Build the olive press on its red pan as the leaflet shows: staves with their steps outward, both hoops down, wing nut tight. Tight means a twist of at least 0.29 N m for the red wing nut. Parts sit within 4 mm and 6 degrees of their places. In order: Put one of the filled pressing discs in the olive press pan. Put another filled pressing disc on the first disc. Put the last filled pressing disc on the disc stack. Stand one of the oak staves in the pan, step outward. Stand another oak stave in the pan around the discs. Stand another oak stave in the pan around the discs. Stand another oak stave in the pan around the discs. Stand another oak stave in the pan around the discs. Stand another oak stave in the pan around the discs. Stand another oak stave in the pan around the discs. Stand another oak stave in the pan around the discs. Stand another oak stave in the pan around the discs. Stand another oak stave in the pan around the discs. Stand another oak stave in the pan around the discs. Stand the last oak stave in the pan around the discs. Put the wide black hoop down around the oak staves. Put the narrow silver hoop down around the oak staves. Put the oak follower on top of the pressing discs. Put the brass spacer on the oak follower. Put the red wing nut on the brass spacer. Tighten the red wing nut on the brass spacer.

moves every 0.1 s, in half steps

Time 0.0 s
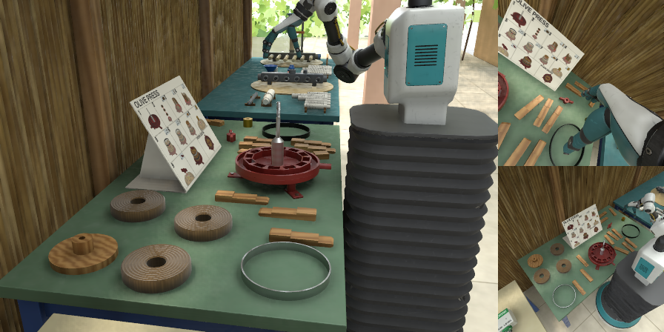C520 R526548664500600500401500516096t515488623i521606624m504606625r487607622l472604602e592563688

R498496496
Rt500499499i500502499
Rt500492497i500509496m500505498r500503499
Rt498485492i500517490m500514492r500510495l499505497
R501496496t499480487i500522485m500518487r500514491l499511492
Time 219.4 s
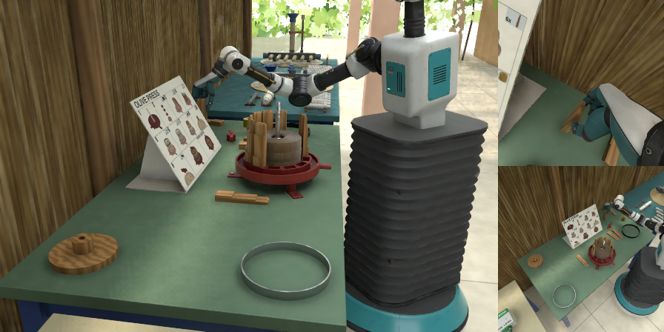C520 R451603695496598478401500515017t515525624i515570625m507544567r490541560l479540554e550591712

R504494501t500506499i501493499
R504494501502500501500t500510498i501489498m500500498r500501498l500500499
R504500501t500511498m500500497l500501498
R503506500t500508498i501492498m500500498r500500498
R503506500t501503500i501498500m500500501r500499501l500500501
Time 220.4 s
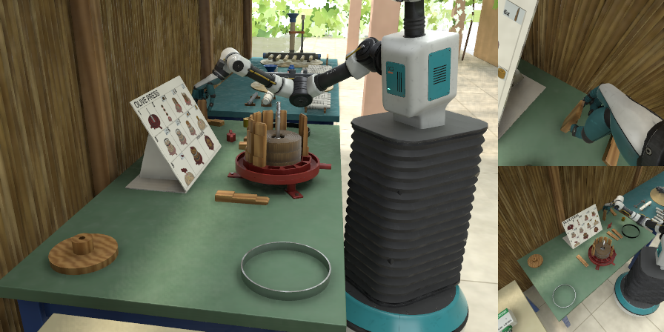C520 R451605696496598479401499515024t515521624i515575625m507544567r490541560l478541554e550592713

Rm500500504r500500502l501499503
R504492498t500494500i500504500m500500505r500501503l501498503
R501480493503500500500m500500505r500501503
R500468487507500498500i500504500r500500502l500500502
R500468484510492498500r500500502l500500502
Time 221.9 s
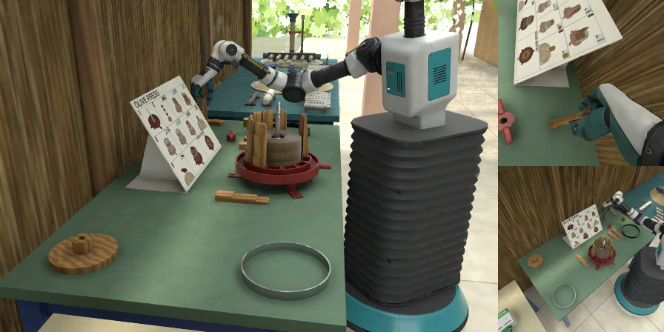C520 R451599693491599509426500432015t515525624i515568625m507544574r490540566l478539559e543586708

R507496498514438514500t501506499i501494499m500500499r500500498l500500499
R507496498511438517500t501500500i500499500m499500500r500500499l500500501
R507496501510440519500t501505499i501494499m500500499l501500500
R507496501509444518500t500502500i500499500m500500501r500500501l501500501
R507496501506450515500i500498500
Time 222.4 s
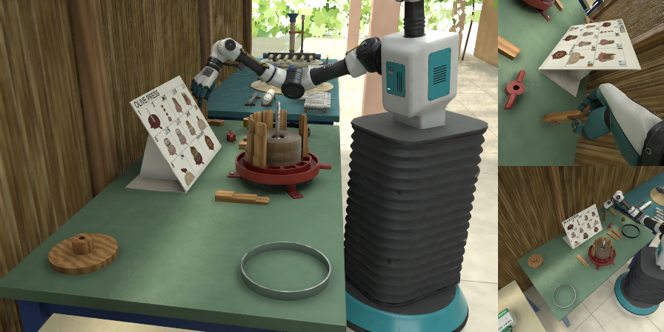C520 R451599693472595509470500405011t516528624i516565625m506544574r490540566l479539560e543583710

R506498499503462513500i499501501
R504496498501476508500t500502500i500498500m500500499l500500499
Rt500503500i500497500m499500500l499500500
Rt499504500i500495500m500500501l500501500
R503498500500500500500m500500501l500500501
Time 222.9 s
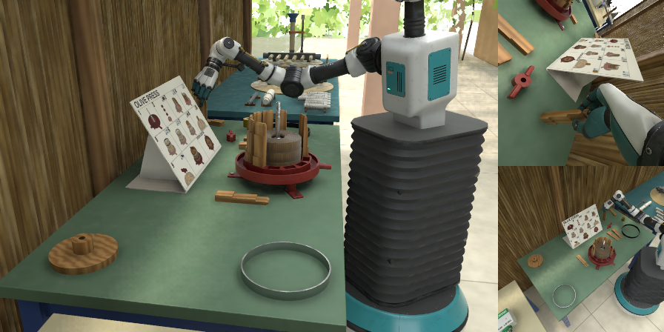C520 R451599693466594505484500401005t515532624i516561625m506543574r490540566l479539560e542581710

Rt500503500i500495500l501500500
Rt500503500i500495500
R504494498t500503500i500495500
Rt500503500i501495500
Rt500502500i500497499
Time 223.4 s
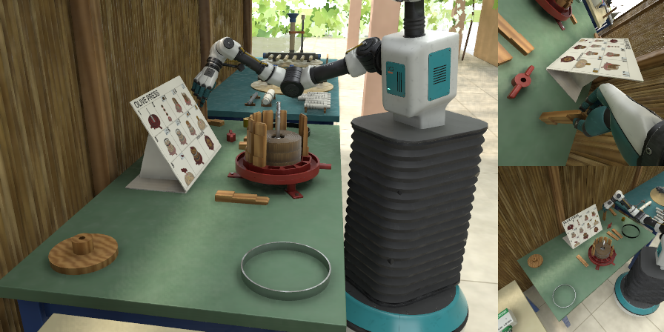C520 R451599693466594505484500401001t515534625i516556626m506543575r490540566l479539560e542581710

Rt501506498i501493497m500500498r500500498l500500498
Rt501511496i502490495m500500497r500500497
Ri502490496m500500497l501500497
Rt501511496i502489496m500500497r500500497
Rt501511497m500500497r500500497l501500497
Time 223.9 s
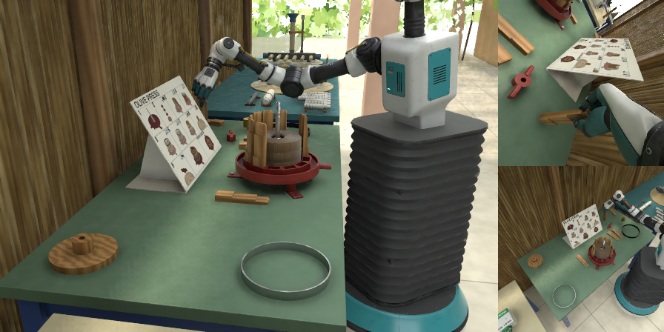C520 R451599693466594505484500401000t515535624i516555625m506544571r490540562l480539556e542581710

Rm500500497r500500497
Rm500500497r500500497l500500498
Rm500500497r500500497l500500498
hold
R504490501m500500497r499501498l500501498
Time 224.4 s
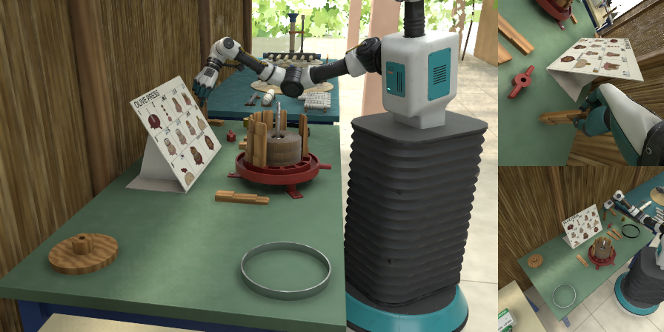C520 R451599693466594505484500401000t515535624i516555625m506544566r491540558l479539553e542581710

R504478501
R504458498
R504440498m500501498r500501499l500501499
R504430498
R504428498
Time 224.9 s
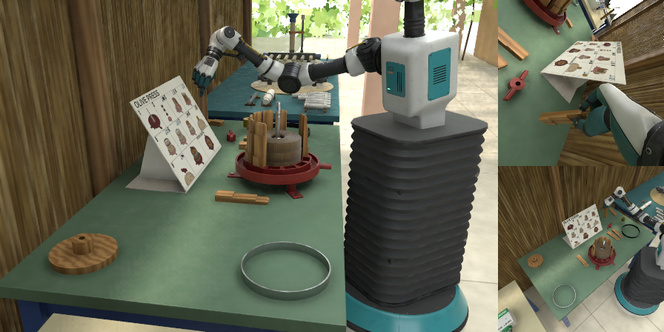C520 R451587693466594505484500401000t515535624i516555625m506545563r490541557l478541551e540577708

R504438498r500502499l500501499
R504454498
R503472500
hold
hold
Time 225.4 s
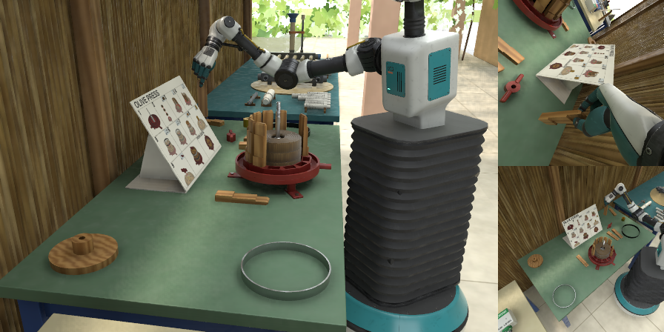C520 R451580693466594505484500401000t515535624i516555625m506545563r490543556l478542550e536572705

hold
B498501502
B491504507
B481509513
B472513520
B463517527
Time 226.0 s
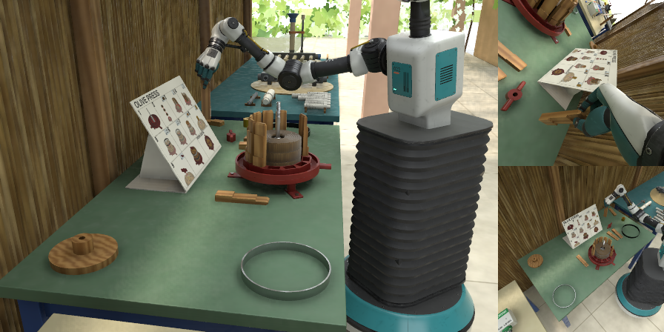C520 R457580686466594504488500401000t515535624i516555625m506545563r490543556l478542550e542572702

B455520533
B448522537
B444524540
B440526543
B439526545
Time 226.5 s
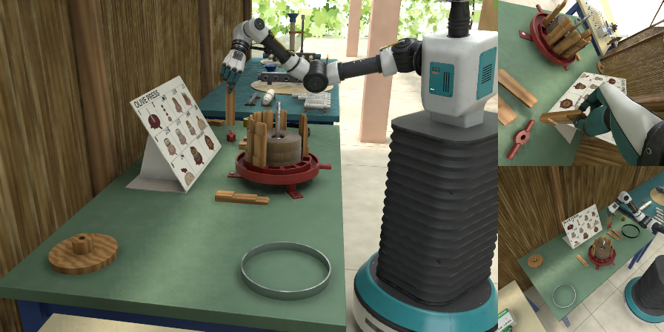C520 R483580662466594499502500400000t515535624i516555625m506545563r490543556l478542550e565572690

Rt502511497i501490497 B439526545
B440525543
B443524541
B449522537
B455520533
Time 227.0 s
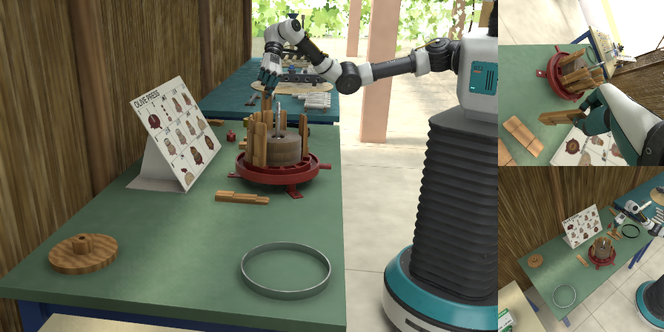C520 R515580641466594493518500402000t516536624i516556626m506545563r490543556l478542550e591572680

B462517528
B472513521
B481509514
B491504506
hold
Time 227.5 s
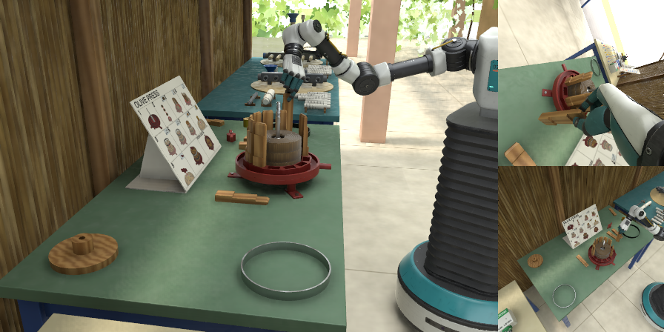C520 R530580632467594491525500403000t516536624i516556626m506545563r490543556l478542550e603572677

hold
hold
hold
hold
hold
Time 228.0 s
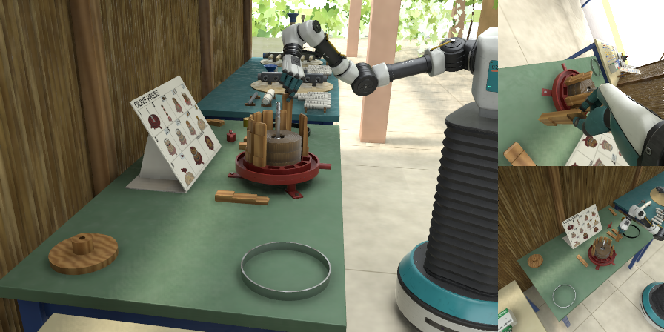C520 R530580632467594491525500403000t516536624i516556626m506545563r490543556l478542550e603572678

hold
hold
hold
hold
hold
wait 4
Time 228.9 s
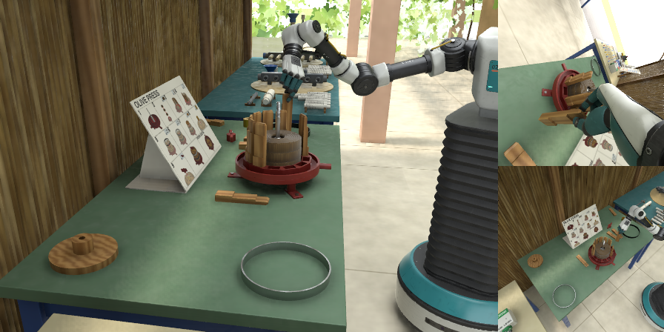C520 R530580632467594491525500403000t516536624i516556626m506545563r490543556l478542550e603572677

R508492491500510500500
R512488479500522500500
R520484464500536500500
R523480454497546500500
R524478447497554500500
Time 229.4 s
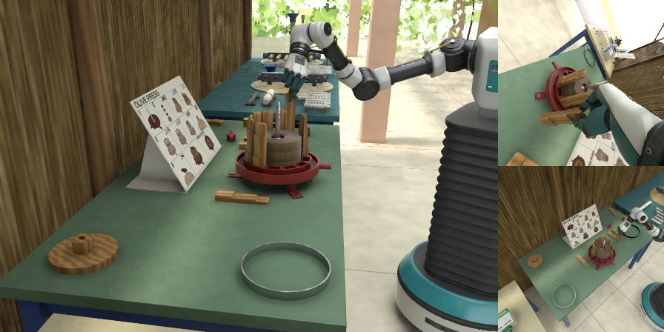C520 R532578626466594498502499400000t516536624i516556626m506545563r490543556l478542550e605577676

R523476444497558500500
R523476444500558500500
R522476448500554500500
R521478453499552502500
R519480456499548502500
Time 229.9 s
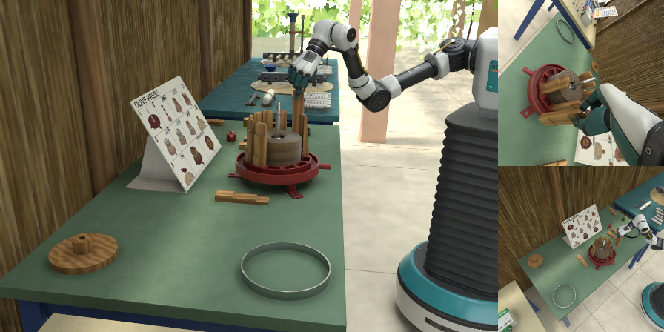C520 R537573613469594513455497411000t516536624i516556626m506545563r490543556l478542550e610583656

R512492455500538500500
R500506456502528501500
R485524459502516501500
R478532464t500510497i502488496
R479528469
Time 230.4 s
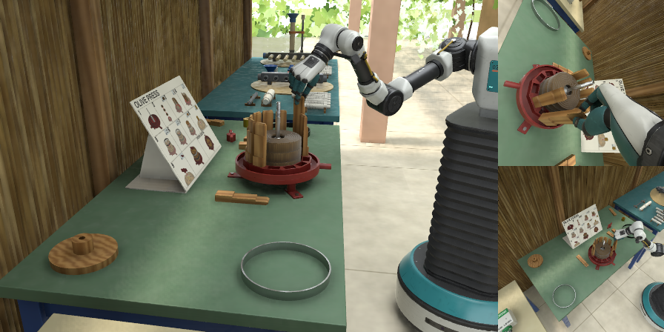C520 R535577603473594519437497423000t516536624i516556626m506545563r490543556l478542550e615583641

R485516477
R492504488
R498498493
hold
R501496498
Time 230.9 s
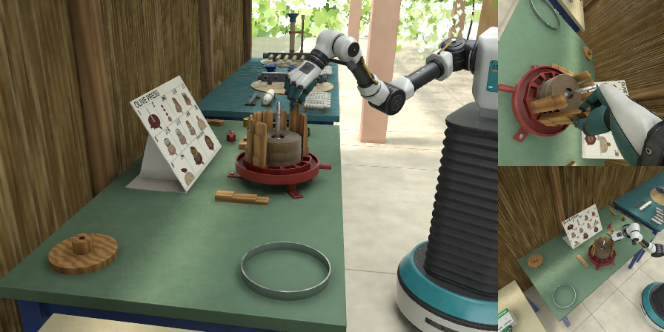C520 R533579599472594519437497423000t515536624i516556626m506545563r490543556l478542550e616581638

hold
hold
hold
hold
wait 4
R503496500500502500500
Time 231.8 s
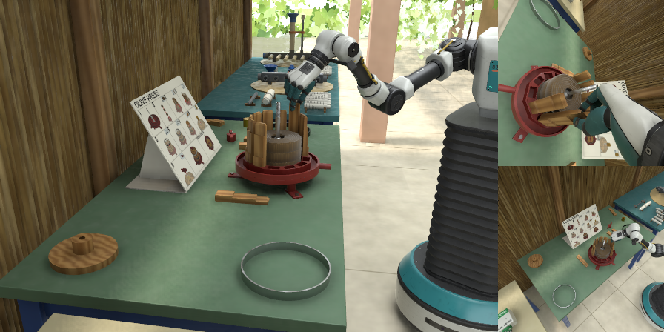C520 R532579599472594519437497423000t515536624i516556626m506545563r490543556l478542550e616581638

R503500497499504502500
R503502497497506503500
R504506498499504502500
R503506500
R503506500
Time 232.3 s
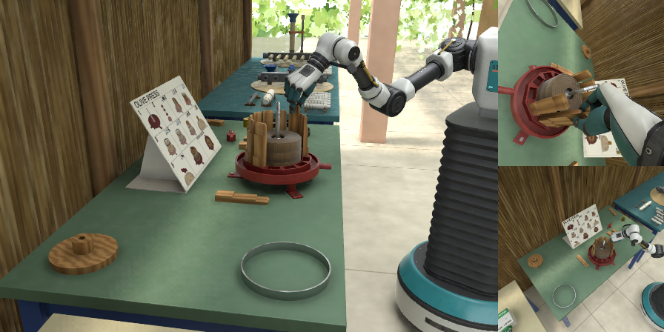C520 R532582599472594519435496424000t515536624i516556626m506545563r490543556l478542550e616583638

R502508501
R502508501
R504508501
R504506501t502511496i502489496
R503506500
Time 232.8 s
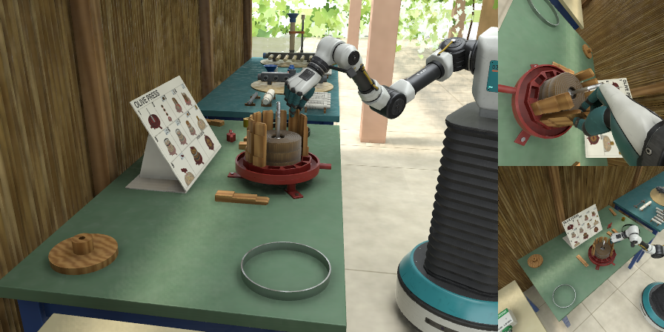C520 R532584599472594519435496424000t515536624i516556626m506545563r490543556l478542550e617585639

R503506500
R503508500
R504508501
R504506501
hold
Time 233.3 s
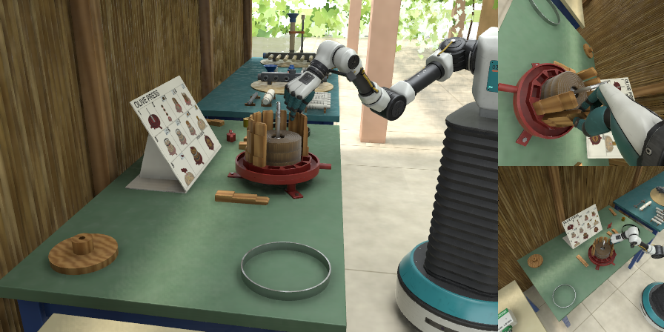C520 R532587599472594519435496424000t515536624i516556626m506545563r490543556l478542550e617586640

R503498500
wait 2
Rt501506498i501494498
Rt500501500i500499500
Rt500498500i500502500
Rt500496500i499504500
Rt500493500i499508499m500500502r500499502l500499501
Rm500498504r500498504l500499503
Rt500498500m500499504r500499503l501498506
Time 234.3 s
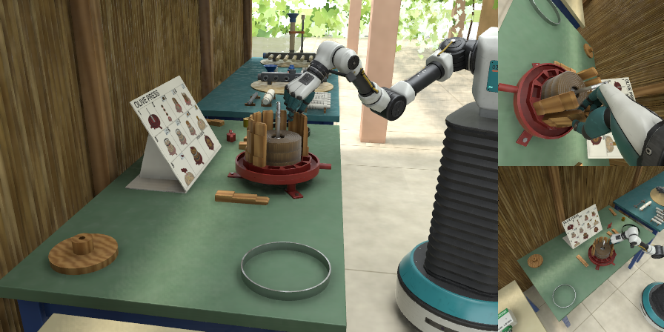C520 R532587599472594519435496424010t515529624i515563625m507544565r490542558l478541552e617587640

Rm500499507r500499506l500499504
R502486501
R502468501i500499500m500500505r500499504l500500502
R501452506500498500500t500489500i500510500
R497446510502496501500m500500502r500500502
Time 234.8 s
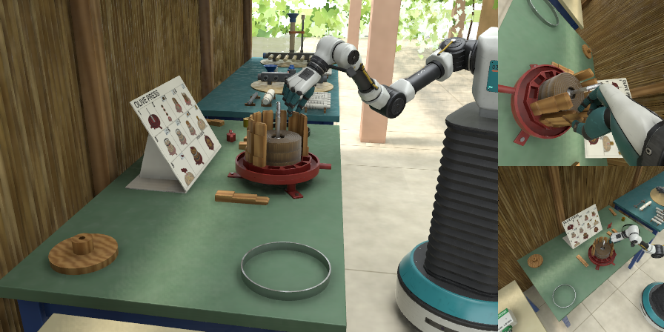C520 R532583599472594519435496424013t515527624i515567625m507543573r490540564l478540557e616583639

R487450525503490505500l500500502
R471460544506480508500t500497500
R458470566509472511500r500500501l501500501
R446476580511468515500l501499501
R444492586511466515500
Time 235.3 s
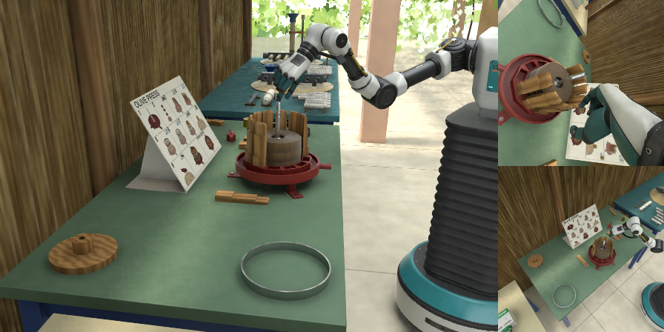C520 R523574611462590519450497413026t515518624i515575625m507543574r490540566l479540559e610577648

R446522583510466516500
R450554575508468515500
R458584566507472514500
R463598560505476512500
R465606557503478513500
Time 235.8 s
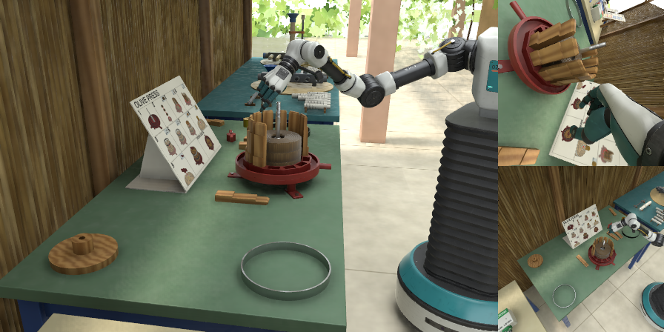C520 R509589630447584514475500403026t515518624i515575625m507543574r490540566l479539560e607582669

R466596553503480513500
R471582547502482510500
R480562536501486508500
R489540522501490506500
R497520513
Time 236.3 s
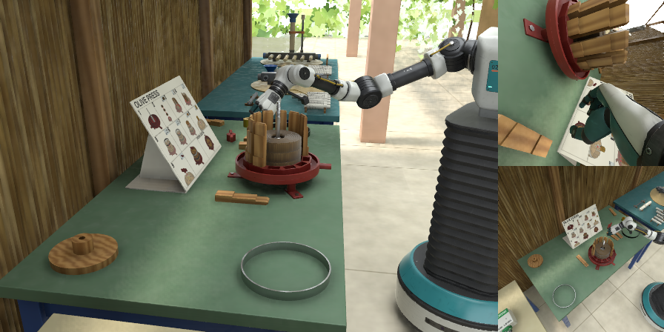C520 R502609640439579507489500401026t515518624i515575625m507543574r490540566l479539560e608585679

R501504506
hold
hold
hold
B501498498
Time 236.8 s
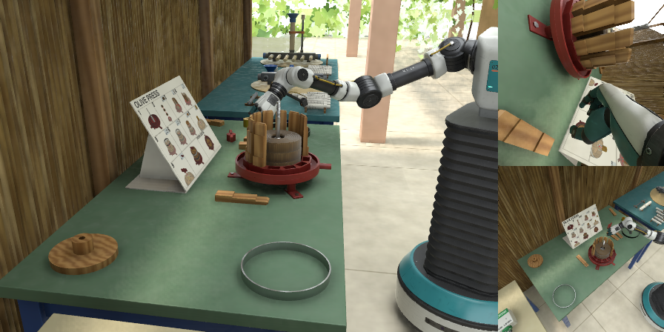C520 R501610641439579506489500401026t515518624i515575625m507543574r490540566l479539560e608585679

B506492492
B514483483
B522474473
B528465464
B532458458
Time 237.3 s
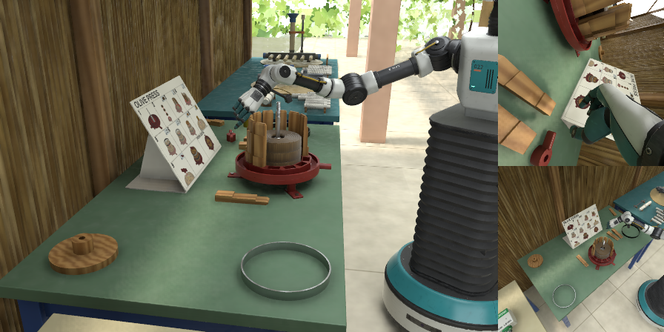C520 R484610662440579512480500402026t515518624i515575625m507543574r490540566l479539560e596584688

B536453453
B539449449
B540448447
B538449448
B536452451
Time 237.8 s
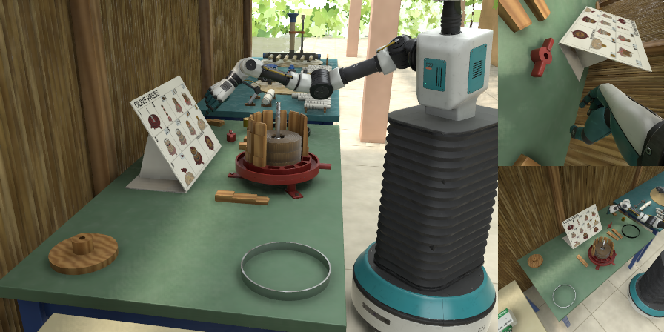C520 R456610712443579523462500408026t515518624i515575625m507543574r490540566l479539560e571584715

B533456456
B529463463
B523471470
B516481480
B508490489
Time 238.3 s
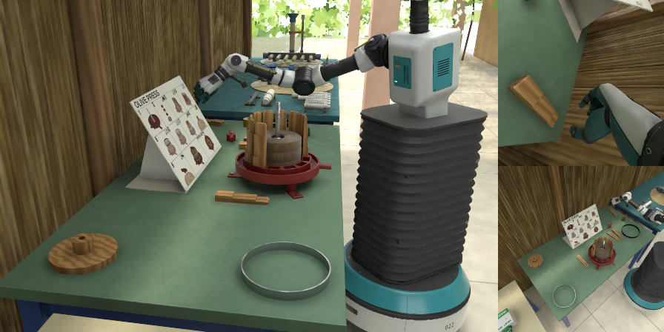C520 R443610743446579529452500412026t515518624i515575625m507543574r490540566l479539560e557585737

hold
hold
hold
hold
R500502500500500500500
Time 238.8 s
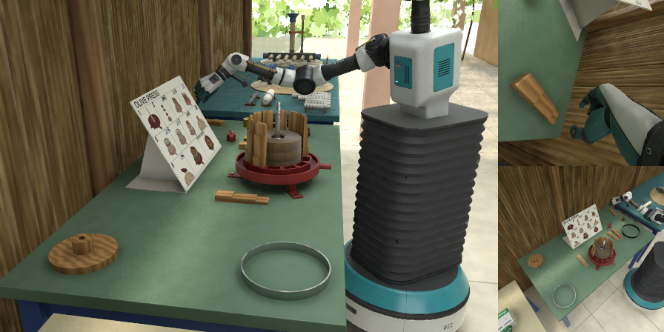C520 R444610744446579530451500413026t515518624i515575625m507543574r490540566l479539560e557585737

hold
hold
hold
R504494501
hold
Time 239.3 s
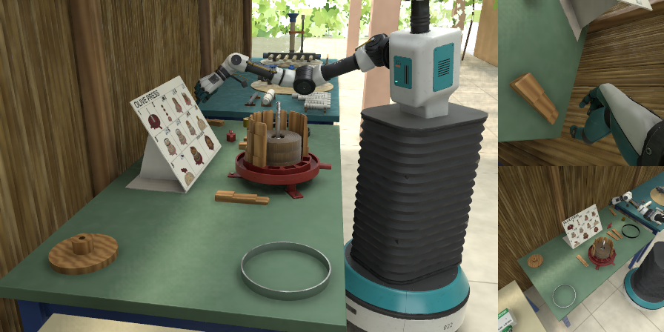C520 R444610744446579530451500413026t515518624i515575625m507543574r490540566l479539560e557585738

R504496498
hold
hold
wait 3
R506514499
R507536501
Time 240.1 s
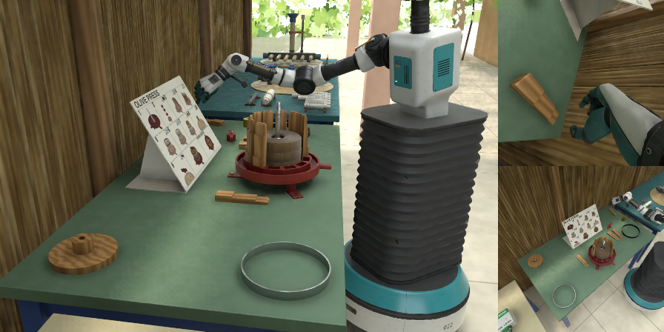C520 R444611744446579530451500413026t515518624i515575625m507543574r490540566l479539560e557585738

R509556502
R507560501
R507556501
R506544499
R504532498
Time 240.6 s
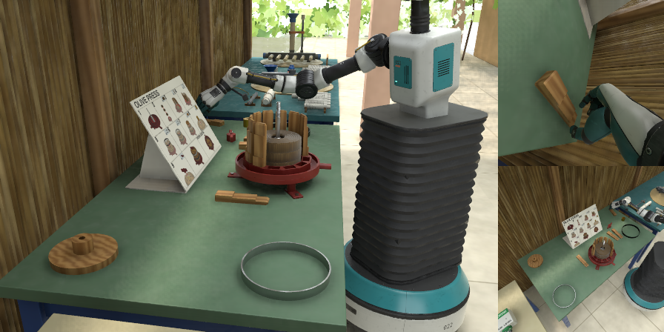C520 R445626744446579530451500413026t515518624i515575625m507543574r490540566l479539560e559589737

R504524498
R504512498
hold
hold
Rt500505500i500496500
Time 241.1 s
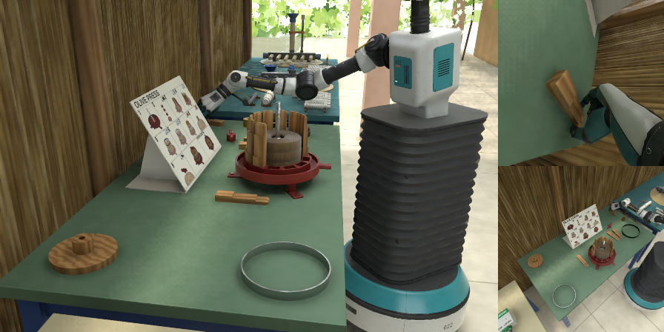C520 R445630744446579530451500413026t515518624i515575625m507543574r490540566l479539560e559590736

hold
Ri500496500
Rt500504500i500496500
Ri500496500
Rt500504500i500501500
Rt500503499i500497499r500500499l500500499
Rt500504499i500495499m500500497r500500497l500500498
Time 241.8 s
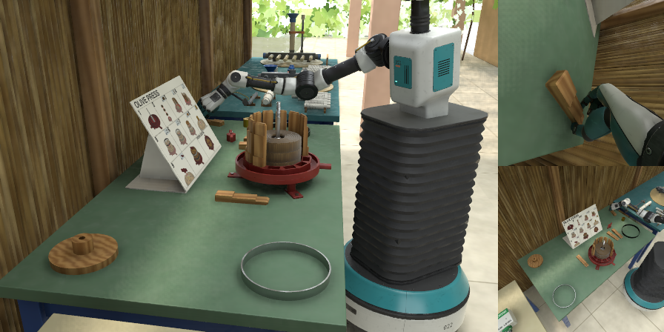C520 R445630744446579530451500413017t515525624i515571625m507543574r490540566l479539559e559590736

Ri500493499l501500497
Rm500500497r500500497
Ri501495499m500500497r500500497l500501498
Rt500505499l500501498
Rm500501498r500501498
hold
